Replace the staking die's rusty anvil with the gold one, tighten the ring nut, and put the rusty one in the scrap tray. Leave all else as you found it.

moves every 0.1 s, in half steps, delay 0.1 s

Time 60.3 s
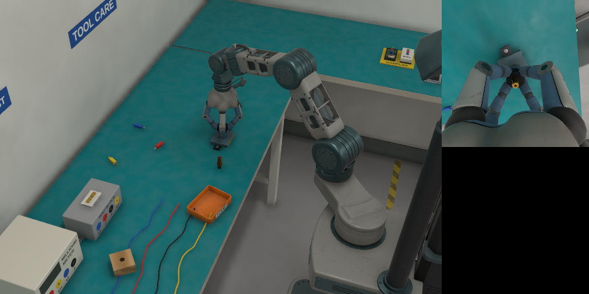C541 R501803630500600500489500401030t500476656i524500657m500525656r476500657e551715583

R500502500500606500500i457502469m501459472r544502468
R500502500500606500500i457502469m501459472r544502468
R500502500501606498500i457502469m501459472r544502468
R500502500501606498500i457502469m501459472r544502468
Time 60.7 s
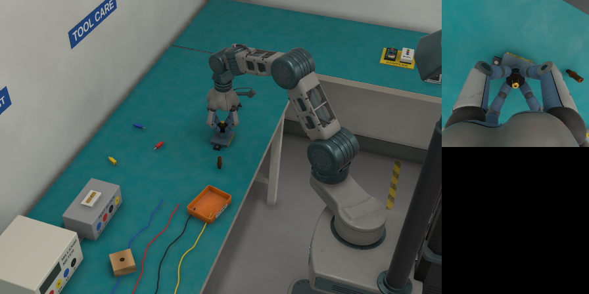C541 R501803629500600500417500444030t500476656i524500657m500525656r476500657e549714581

R500502500500608500500i457502469m501459472r544502468
R500502500500608500500i457502469m501459472r544502468
R498502499500606500500i457502469m501459472r544502468
R498502499500606500500t500528484i457502469m501459472r544502468
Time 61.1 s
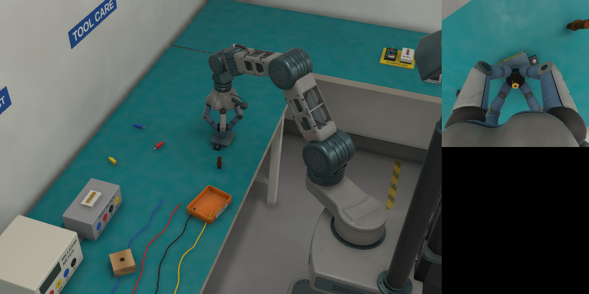C541 R501803629500600500402500518030t500476656i524500657m500525656r476500657e547713580

R498502499500606500500i457502469m501459472r544502468
R500502500500606500500i457503469m501459472r544502468
R500502500500606500500i457503469m501459472r544502468
R500502500500606500500i457503469m501459472r544502468
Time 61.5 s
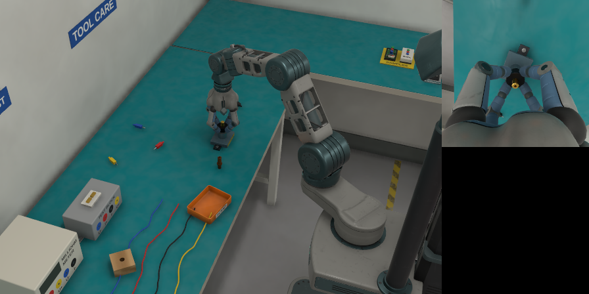C541 R501803629500600500434500575030t500476656i524500657m500525656r476500657e546713578

R500502500500606500500i457503469m501459472r544503468
R500502500500608500500i457503469m501459472r544503468
R500502500500608500500i457503469m501459472r544503468
R500502500500606500500i457503469m501459472r544503468
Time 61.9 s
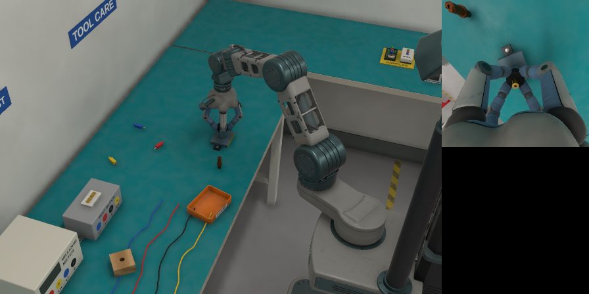C541 R501803629500600500515500599030t500476656i524500657m500525656r476500657e543713576

R500502500500606500500i457503469m501459472r544503468e497502498
R500502500500606500500i457503468m501459471r544503467
R500502500500606500500i457503468m501459471r544503467
R500502500500606500500i457503468m501459471r544503467
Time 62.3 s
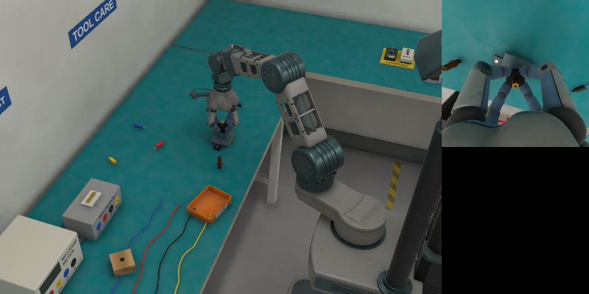C541 R501803629500600500573500568030t500476656i524500657m500525656r476500657e542713576

R500502500500606500500i457503468m501459471r544503467
R500502500500608500500t500522489i465502479m501467481r535502478
R500502500500608500500t500508497i487501494m500488495r513501494
R500502500500600500500t500499500i501500500m500501500r499500500
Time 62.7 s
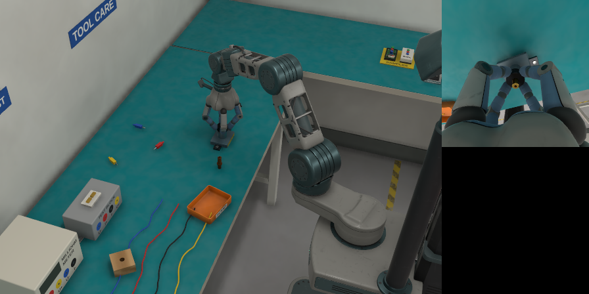C541 R501803629500600500599500488030t500476657i525500657m500525657r475500657e540714574

R500502500501562498500t500497500i503500500m500503500r497500500
R500504500501524498500t500495500i505500500m500505500r495500500
Rt500494500i507500500m500507500r494500500
Rt500494500m500505500
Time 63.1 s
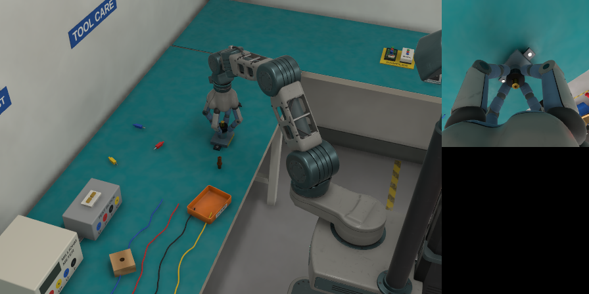C541 R501804629501600500592499460041t500470657i530500657m500530657r470500657e539715573

Rt500497500i503500500
R498498499500474500500
R500498500500432500500
R500500500499400502500
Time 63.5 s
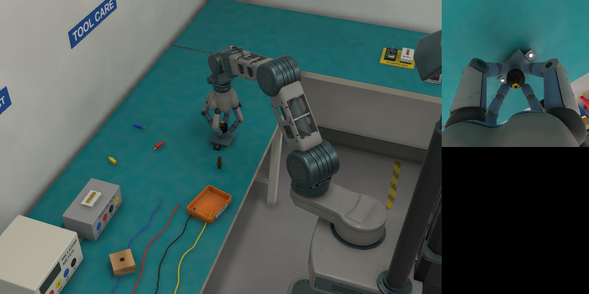C541 R501803629501600500598499481047t500467657i533500658m500533657r467500657e540714574

R500500500499388502500m500500501
R500500500500388500500
R500500500500388500500
R502500501500388500500
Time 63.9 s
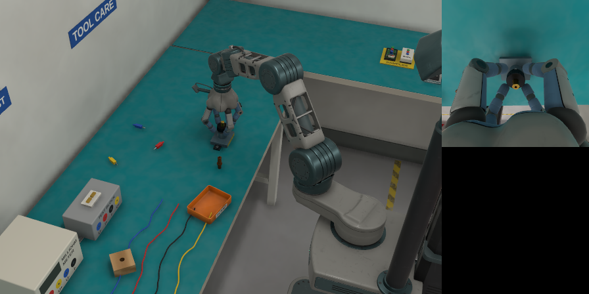C541 R501803629500600500581500558047t500467657i533500657m500533658r467500657e541714575

R502500501500386500500
R500498500500386500500
R500500500500388500500
R500500500498388499500
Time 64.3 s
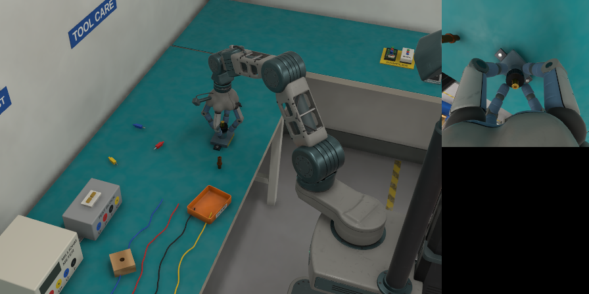C541 R501803630500600501513499599047t500467657i533500657m500533658r467500657e543713576

R500500500498388499500
R500500500500388500500
R500500500499388502500e516500512
R500500500500386500500
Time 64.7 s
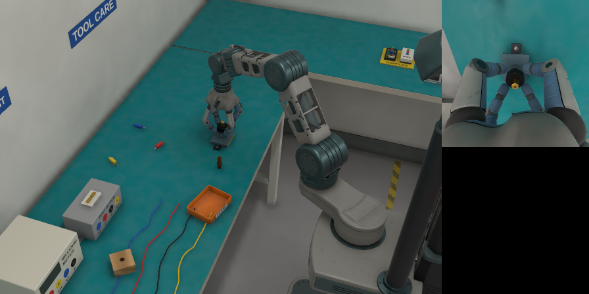C541 R501803629500600500437500577047t500467657i533500657m500533658r467500657e545713578

R502500501500388500500
R498500499500388500500
R500500500500388500500
R500500500500388500500
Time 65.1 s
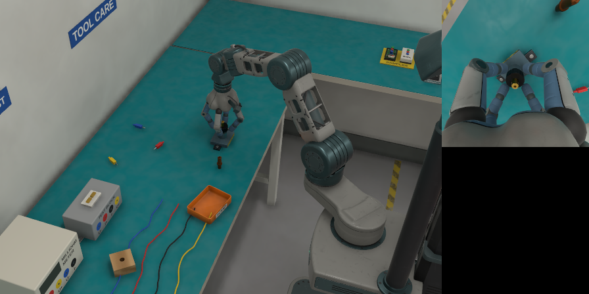C541 R501803630500600500400500507047t500467657i533500657m500533658r467500657e548713580

R500500500500386500500
R500500500500386500500
R500500500500388500500
R500500500500388500500
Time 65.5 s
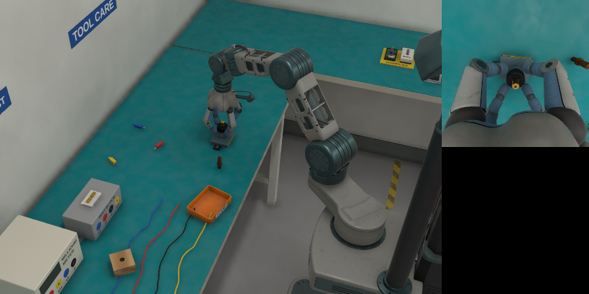C541 R501803630500600500427500432047t500467657i533500657m500533658r467500657e549714582

R500500500500388500500
R500500500500388500500t500504501i495500500m500494500r504500500
R500500500500388500500
R500500500500412500500t500504500i495500500m500494500r504500500
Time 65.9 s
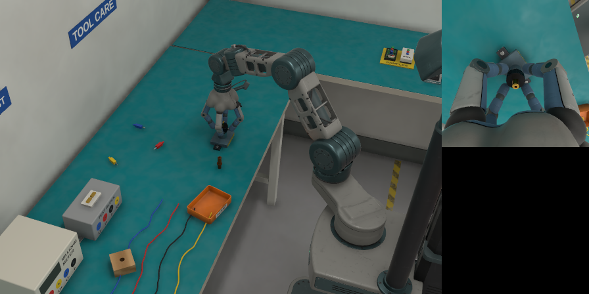C541 R501804630500600500489500401043t500469657i531500658m500531658r469500657e550715583

R500498500500454500500t500506500i495500500m500494500r504500500
Rt500506500i495500500m500494500r504500500
Rt500505500i499500500m500499499r504500500
Rt500500499r504500500
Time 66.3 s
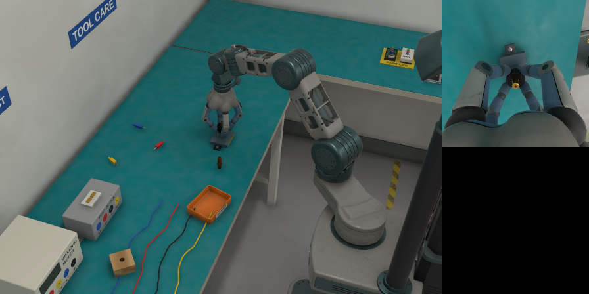C541 R501803629500600500520500402034t500474658i527500658m500527659r473500657e551715583

R500500500500508500500t500508496i488500495m500486494r509500496
R500500500500546500500t500519491i471500486m500469485r525500487
R500500500500588500500t500524488i465500480m500464480r532500481
R500500500500608500500t500525487i464500478m500463478r533500480e499496497
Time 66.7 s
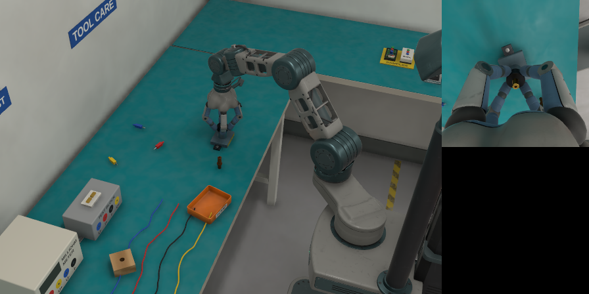C541 R501804629500600500498500400030t500475657i525500657m500525658r475500657e551715583

R500500500500612500500t500527485i461500475m500460474r536500476
R500500500500614500500t500529483i458500471m500456470r540500473
R500500500500614500500t500530482i456500469m500455468r541500471
R500498500500612500500
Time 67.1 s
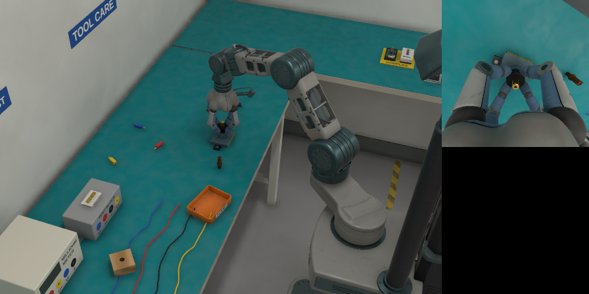C541 R501804630500600500420499441029t500476657i525500657m500524658r476500657e549714582

R498498499501612498500
R498498499501614498500
R498498499500614500500
R498498499500614500500
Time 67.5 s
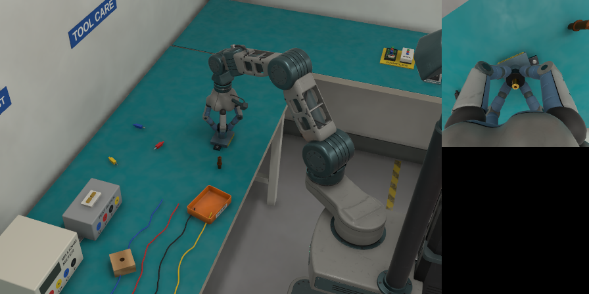C541 R501804630500600500402500518029t500476657i525500657m500524658r476500657e547713580

R498500499500612500500
R498500499500612500500
R500498500500612500500
R498498499500614500500
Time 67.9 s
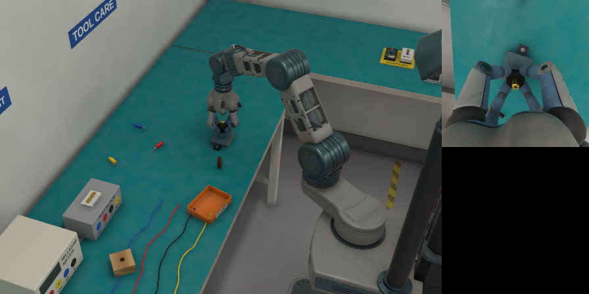C541 R501804629499600500446500584029t500476657i525500657m500524658r476500657e545713578

R498500499500614500500
R497500501498612499500
R497498501498612499500
R499498502500614500500e495502497
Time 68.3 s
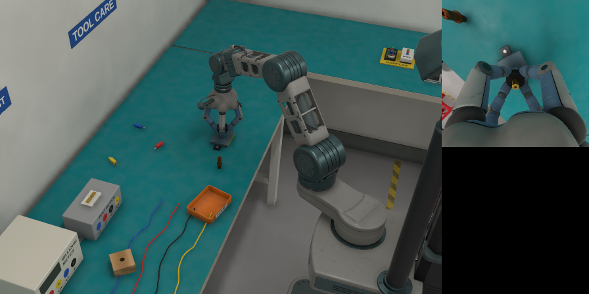C541 R501804629500600500514500599029t500476657i524500657m500524657r476500657e543713577

R500500500500614500500
R499500502500612500500r541500470
R499498502500612500500
R500498500500614500500
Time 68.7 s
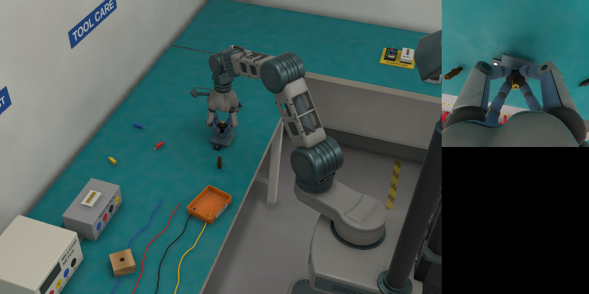C541 R501804629500600500582500557029t500476657i524500657m500524658r476500657e542713576

R500500500500614500500t500523487i465500478m500464478r533500479
R500500500500612500500t500508497i487500495m500487495r512500495
R500498500500606500500t500499500i501500500m500501500r499500500
R500500500500568500500t500497500i503500500m500503500r497500500
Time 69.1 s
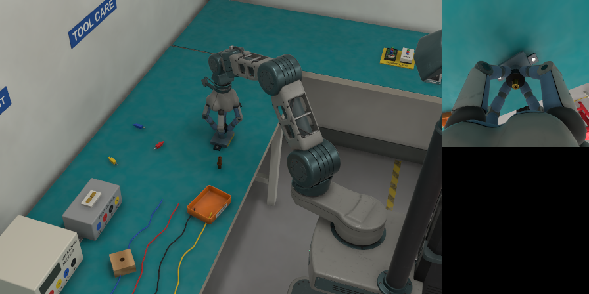C541 R501804629500600500596500471032t500475657i526500658m500526658r475500657e540714573

R500500500500526500500t500495500i504500500m500505500r495500500
Rt500493500i507500499m500507499r493500500
hold
Rt500497500i503500500m500503500r497500500
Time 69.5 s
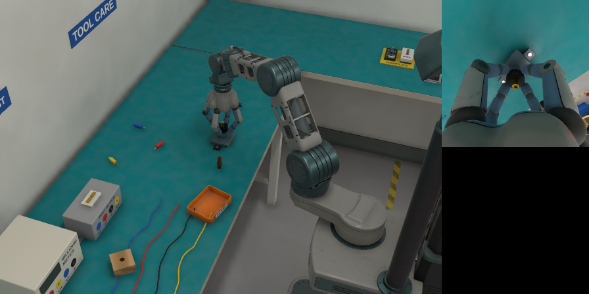C541 R501804629500600500592500460046t500468657i532500657m500532657r468500657e539714573

R500500500500476500500m500501500
R500500500500432500500
R500500500500400500500
R500500500500388500500
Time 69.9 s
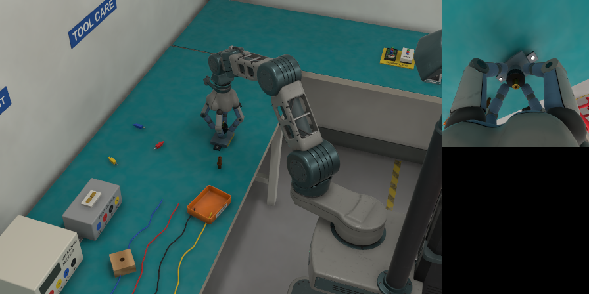C541 R501804629500600500600500500047t500467657i533500658m500533658r467500657e540714574

R500500500500388500500
R500500500500388500500
R502500501500388500500
R500500500500386500500
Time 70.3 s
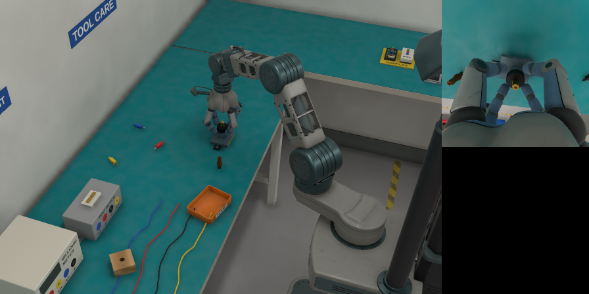C541 R501804629500600501568500573047t500467657i533500658m500533658r467500657e542713575

R500500500500386500500
R500500500498388499500
R500500500498388499500e514500516
R500500500500388500500
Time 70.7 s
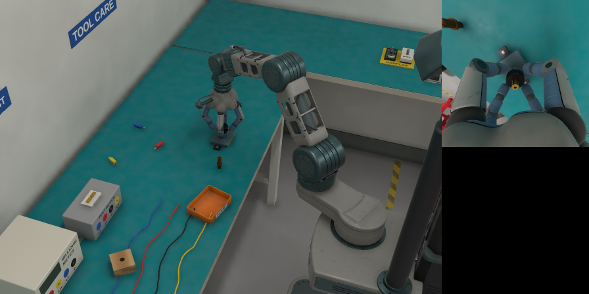C541 R501804629500600500493500600047t500467657i533500658m500533658r467500657e544713577

R502500501499388502500
R500500500499388502500
R500500500500388500500
R500500500500386500500
